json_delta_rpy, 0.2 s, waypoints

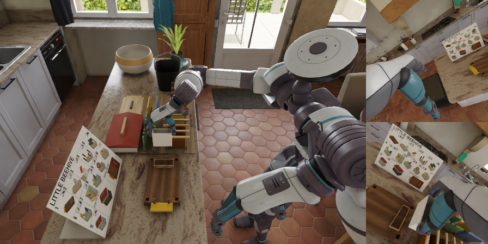R 687 -78 1175, 0 0 -100, 99 -13 0, 91, tips 21 0 153, 30 111 154, 6 112 154. L 526 544 1492, 0 0 -100, -100 0 0, 119, tips 21 14 152, 30 -130 154, 6 -130 154. Base. Camera 712 767 1986, -12 -74 -66, -99 14 2

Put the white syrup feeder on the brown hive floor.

{"right": {"position": {"x": 0.6, "y": 34.6, "z": -25.4}, "rotation": {"roll": 0.1, "pitch": -0.1, "yaw": 0.0}, "grip": 0.64, "thumb": {"thumb_x": 0.0, "thumb_y": 14.2, "thumb_z": 0.9}, "index": {"index_x": -0.2, "index_y": -10.5, "index_z": 0.2}, "middle": {"middle_x": 0.0, "middle_y": -4.0, "middle_z": -0.1}}, "left": {"position": {"x": -0.2, "y": -0.4, "z": 0.3}, "rotation": {"roll": -0.1, "pitch": 0.0, "yaw": 0.0}}}
